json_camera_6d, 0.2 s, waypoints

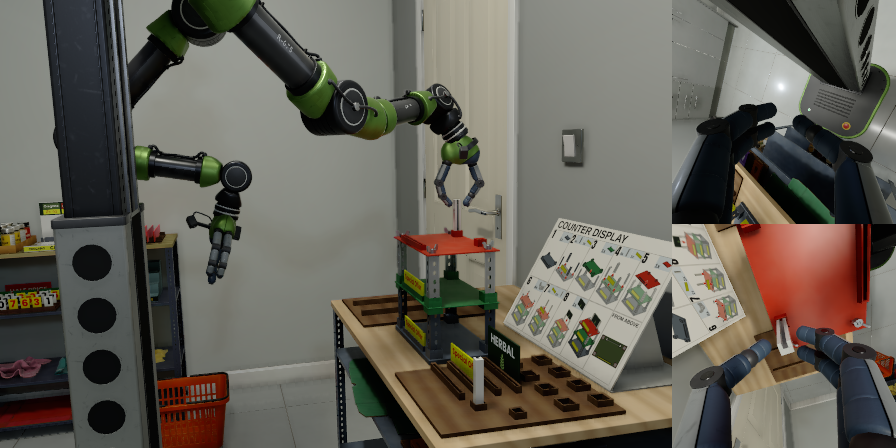R 291 -58 1387, -3 99 13, -100 -3 1, 26, tips 0 -22 145, 12 21 147, -12 21 147. L -269 110 1277, -5 83 -56, -36 50 79, 17, tips 0 18 145, 12 -16 146, -12 -16 146. Base. Camera 474, -3 -99 -14
{"right": {"position": [0.291, -0.058, 1.387], "rotation": [-0.014, 0.130, -0.991, -0.999, -0.031, 0.010], "gripper": 0.026, "thumb": [0.000, -0.022, 0.145], "index": [0.012, 0.021, 0.147], "middle": [-0.012, 0.021, 0.147]}, "left": {"position": [-0.269, 0.110, 1.277], "rotation": [-0.930, -0.244, -0.275, -0.363, 0.502, 0.785], "gripper": 0.017, "thumb": [0.000, 0.018, 0.145], "index": [0.012, -0.016, 0.146], "middle": [-0.012, -0.016, 0.146]}, "base": [0.000, 0.000, 0.000]}

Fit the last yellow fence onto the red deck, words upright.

{"right": {"position": [0.289, -0.086, 1.377], "rotation": [-0.006, 0.129, -0.992, -1.000, -0.030, 0.002], "gripper": 0.022, "thumb": [0.000, -0.020, 0.145], "index": [0.012, 0.017, 0.146], "middle": [-0.012, 0.017, 0.147]}, "left": {"position": [-0.269, 0.110, 1.277], "rotation": [-0.930, -0.243, -0.274, -0.363, 0.502, 0.785], "gripper": 0.017, "thumb": [0.000, 0.018, 0.145], "index": [0.012, -0.017, 0.147], "middle": [-0.012, -0.016, 0.146]}, "base": [0.000, 0.000, 0.000]}
